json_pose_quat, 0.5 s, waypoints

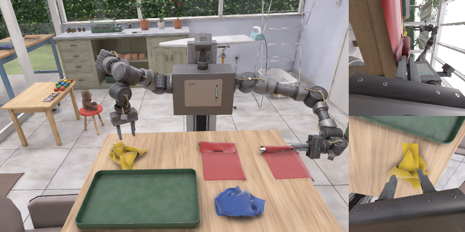R 530 -360 153, 0 0 -100, 50 -86 0, 51. L 433 437 18, 8 -100 4, -25 2 97, 5. Base. Camera 1459 -66 756, -88 -7 -48, -6 100 -4
{"right": {"position": [0.530, -0.360, 0.153], "rotation": [0.001, 0.966, 0.260, 0.002], "gripper": 0.051}, "left": {"position": [0.433, 0.437, 0.018], "rotation": [0.712, 0.689, -0.059, 0.120], "gripper": 0.005}, "base": [0.000, 0.000, 0.000]}

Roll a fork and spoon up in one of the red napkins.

{"right": {"position": [0.530, -0.361, 0.153]}, "left": {"position": [0.439, 0.438, 0.017], "rotation": [0.720, 0.690, 0.075, -0.021]}}
